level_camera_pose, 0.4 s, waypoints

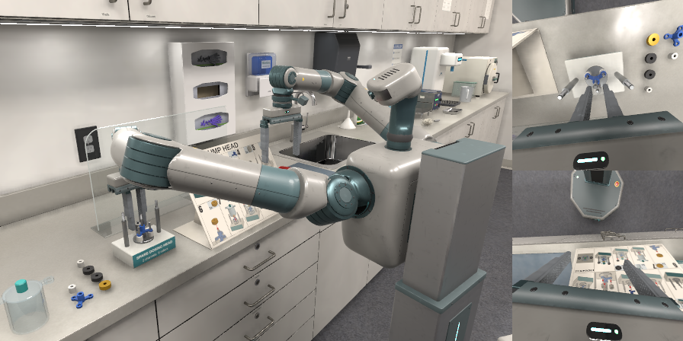R 86 380 1219, 0 100 0, -79 0 -61, 128. L -352 526 1002, 1 100 -1, -65 0 -76, 27. Base. Camera 615, 0 34 94, 100 0 0
R521595555500600500421500439128 L412631500501600499435500424027 B500500500

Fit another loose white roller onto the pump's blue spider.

L412627501500600499435499424027
